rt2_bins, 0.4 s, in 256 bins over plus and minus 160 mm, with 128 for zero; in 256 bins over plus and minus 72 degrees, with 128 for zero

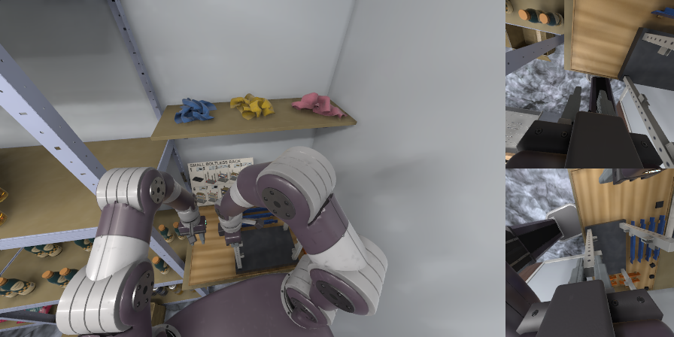R 295 -49 359, 0 0 -100, 98 -18 0, 19. L 383 95 272, -17 5 -99, -17 -98 -2, 32. Base. Camera 20 -26 983, 68 -23 -69, -32 -95 0

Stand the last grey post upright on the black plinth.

0 128 128 122 128 128 128 254 128 128 128 128 128 128 168 128 128 128
